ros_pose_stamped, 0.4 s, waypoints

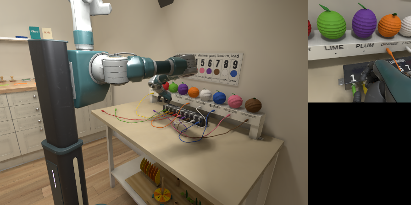R 637 -95 93, 31 34 -89, 62 -78 -8, 14, tips 17 26 107, 17 67 108, 7 44 74, -10 40 66, -21 40 59. Base. Camera -415 -600 442, 84 47 -29, 49 -87 2
pose: {position: {x: 0.6374, y: -0.0954, z: 0.0930}, orientation: {x: -0.921, y: -0.311, z: -0.206, w: 0.114}}
gripper: {position: 0.0141}
thumb: {thumb_x: 0.0174, thumb_y: 0.0264, thumb_z: 0.1066}
index: {index_x: 0.0173, index_y: 0.0674, index_z: 0.1078}
middle: {middle_x: 0.0067, middle_y: 0.0435, middle_z: 0.0736}
ring: {ring_x: -0.0098, ring_y: 0.0404, ring_z: 0.0660}
little: {little_x: -0.0214, little_y: 0.0396, little_z: 0.0592}
base: {forward: 0.0000, left: 0.0000, turn_left: 0.000}

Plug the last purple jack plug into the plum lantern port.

pose: {position: {x: 0.6302, y: -0.0284, z: 0.0387}, orientation: {x: -0.835, y: -0.498, z: -0.201, w: 0.120}}
thumb: {thumb_x: 0.0174, thumb_y: 0.0262, thumb_z: 0.1067}
index: {index_x: 0.0173, index_y: 0.0675, index_z: 0.1077}
middle: {middle_x: 0.0067, middle_y: 0.0435, middle_z: 0.0737}
ring: {ring_x: -0.0098, ring_y: 0.0404, ring_z: 0.0655}
little: {little_x: -0.0211, little_y: 0.0395, little_z: 0.0586}
base: {forward: 0.0001, left: -0.0001, turn_left: 0.000}
